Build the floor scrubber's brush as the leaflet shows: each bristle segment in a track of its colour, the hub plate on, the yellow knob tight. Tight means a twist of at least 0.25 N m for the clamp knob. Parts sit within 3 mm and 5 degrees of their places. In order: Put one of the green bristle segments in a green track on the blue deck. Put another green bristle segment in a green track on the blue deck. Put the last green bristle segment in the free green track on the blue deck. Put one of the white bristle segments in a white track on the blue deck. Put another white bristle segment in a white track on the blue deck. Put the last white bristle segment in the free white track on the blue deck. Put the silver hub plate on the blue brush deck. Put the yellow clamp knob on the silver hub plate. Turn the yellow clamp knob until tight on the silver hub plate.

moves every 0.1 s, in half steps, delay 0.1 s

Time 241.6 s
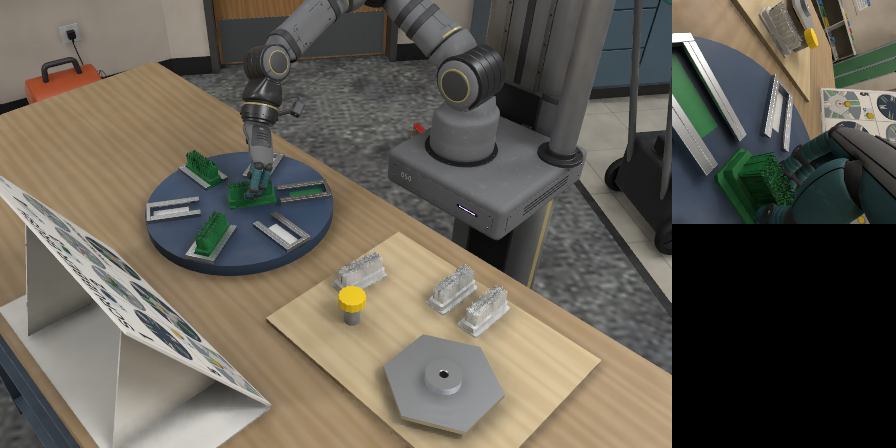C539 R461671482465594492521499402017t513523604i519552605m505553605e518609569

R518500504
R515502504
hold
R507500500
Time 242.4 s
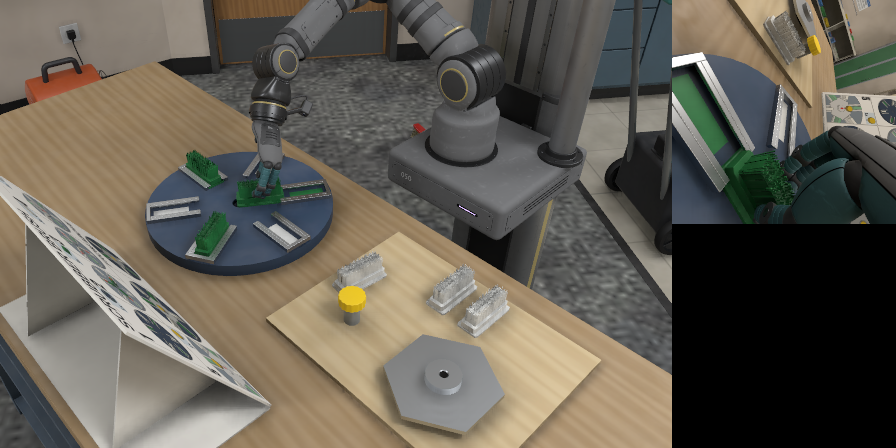C539 R465671483465594492521499402017t514523604i518552605m503552605e520608570

R525502504
R543502508t505537481m500487495
R558502511
R568502514
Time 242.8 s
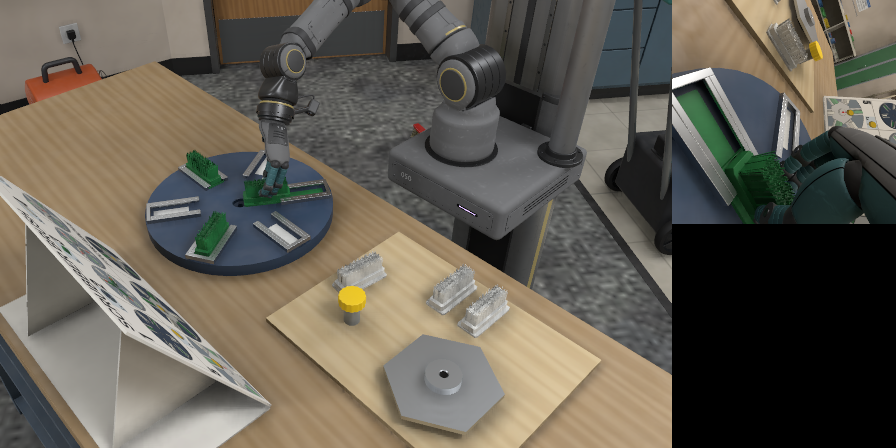C539 R470671484465593492521499402017t514523604i518552605m502552606e524606572

R571500515
R562500513
R551500512
R536500508
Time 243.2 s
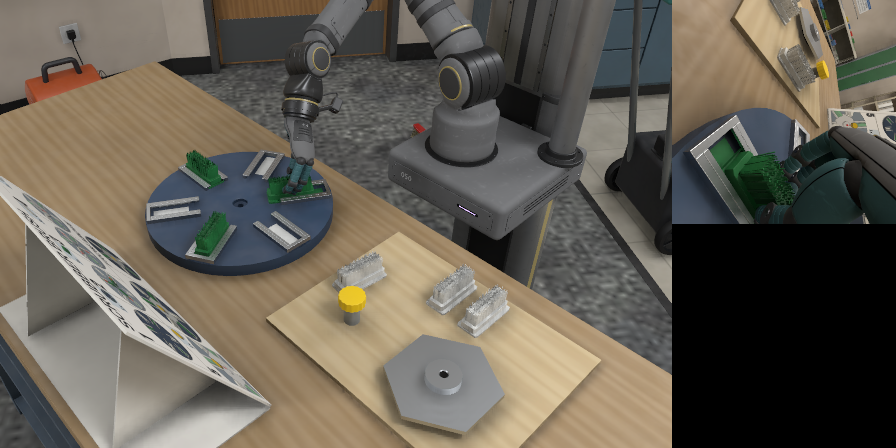C539 R480671486465593492521499402017t513523604i518552605m502553606e531602576

R525500506
hold
R507500502
R503500500t505537481m502487494
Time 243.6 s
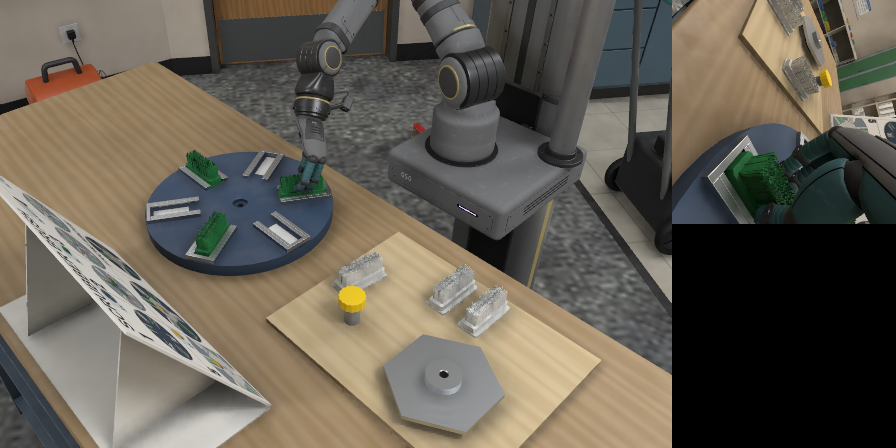C539 R483671487465593492521499402017t513523604i518552606m502553606e533602577

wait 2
Rt503529488i498480491m500489495
R500498500500500500500t501511498i499493498m500496499
Rt501500500i502500500m500501500
R497494500t501499499i504502500
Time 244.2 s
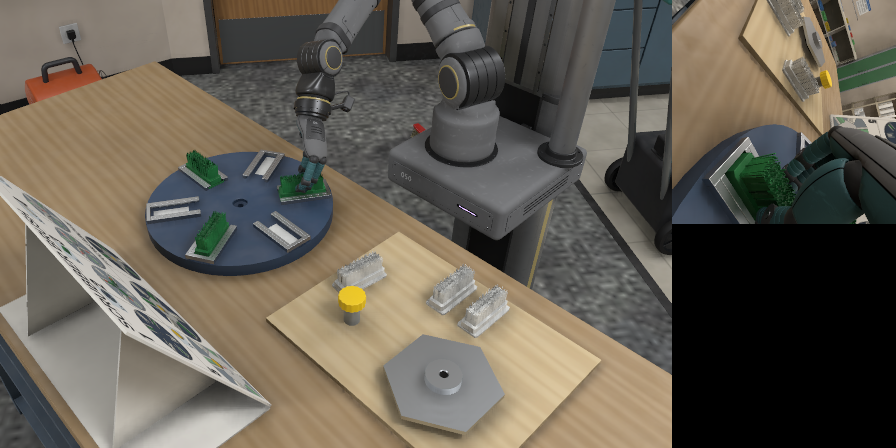C539 R484671487465593492521499402018t512522605i514552605m503553606e534602577

R497480500t501499499i501502500m500502500
R499462496500498500500t500499500i501502500m500502500
R510442477500492500500t500496500i501505500m500506499
R524434455502486499500t500492500i500510500m500510499
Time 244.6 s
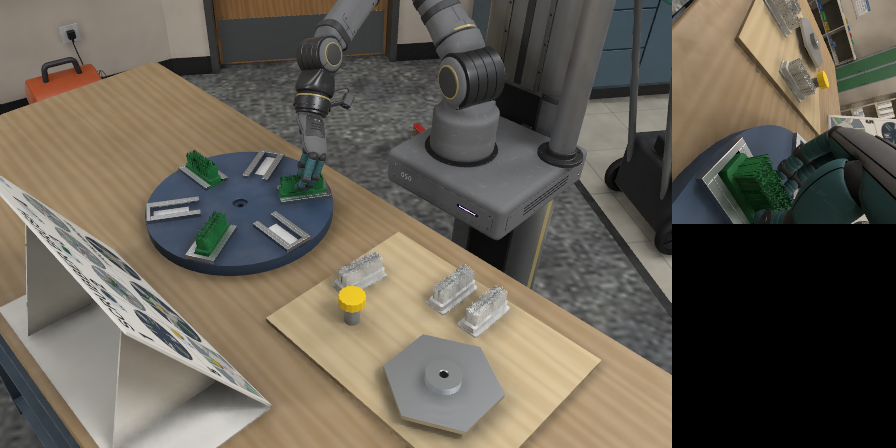C539 R483669487465593492521499402023t513520604i518555606m503555606e534602577

R543448423500480497500t500494500
R555470399502478496500
R564490382500476497500t500499500i500501500m500501500
R567498375500474497500
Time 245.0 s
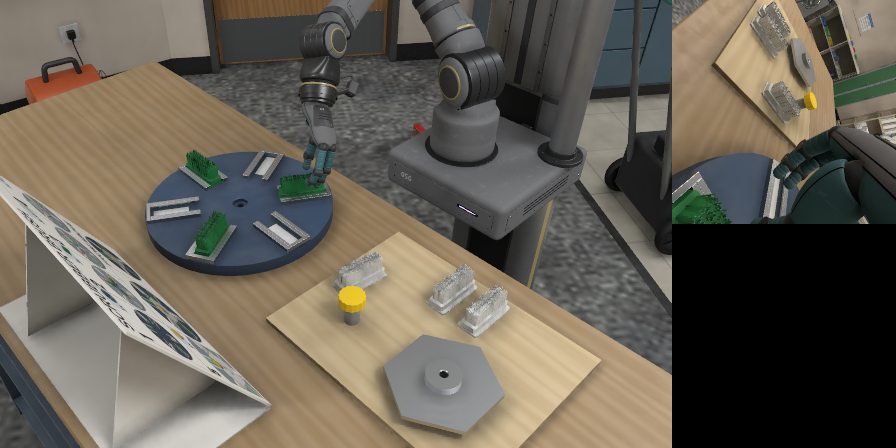C539 R490660475468594489531500405039t513514604i518565606m503565605e530598569

R568502374500474497500
R568502374500474497500
R570504376502476499500t500501500
R568504380502476499500
